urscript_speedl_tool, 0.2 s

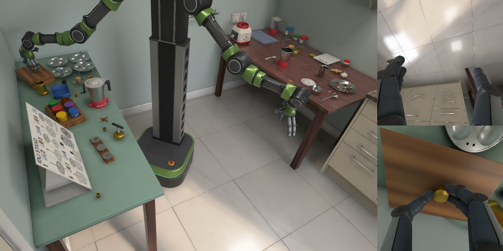R -1019 925 1580, 0 100 0, 93 0 -36, 21, tips 0 -20 146, 12 17 147, -12 19 147. L 587 884 1045, 11 99 -10, -13 11 99, 126, tips 0 75 145, 12 -74 147, -12 -74 147. Base. Camera 1012, 4 66 75, 100 -6 0

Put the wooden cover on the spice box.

speedl(in_tool([0.000, 0.000, 0.000, 0.00, 0.00, 0.00]), a=5) # right
rq_move(246) # right
set_thumb([0.000, 0.061, -0.032]) # right
set_index([0.000, -0.039, -0.021]) # right
set_middle([0.000, -0.042, -0.022]) # right
speedl(in_tool([0.000, 0.000, 0.000, 0.00, 0.00, 0.00]), a=5) # left
rq_move(0) # left
set_thumb([0.000, 0.000, 0.000]) # left
set_index([0.000, 0.000, 0.000]) # left
set_middle([0.000, 0.000, 0.000]) # left
set_base([0.000, 0.000, 0.00])
